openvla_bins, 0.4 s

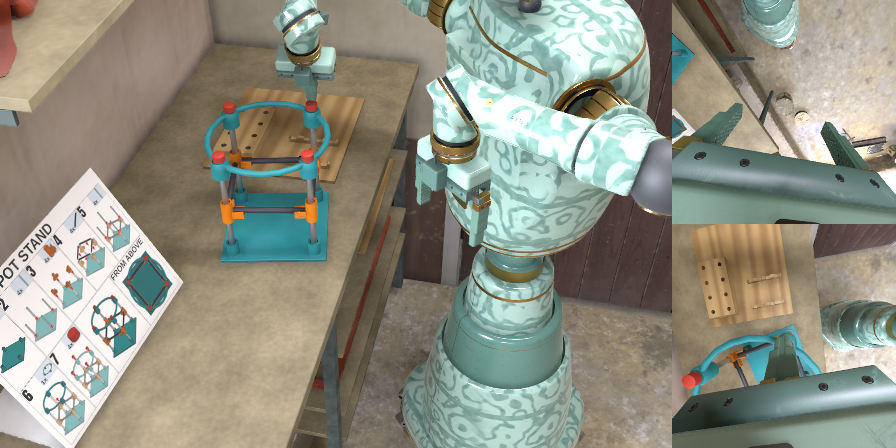R -50 -265 1735, 9 49 87, 98 9 -15, 0. L 171 -12 1291, 3 75 66, 57 53 -63, 110. Base. Camera 1228, -4 -75 -66

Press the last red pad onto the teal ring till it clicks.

128 135 135 128 128 128 0 128 128 128 128 128 128 255 128 128 128
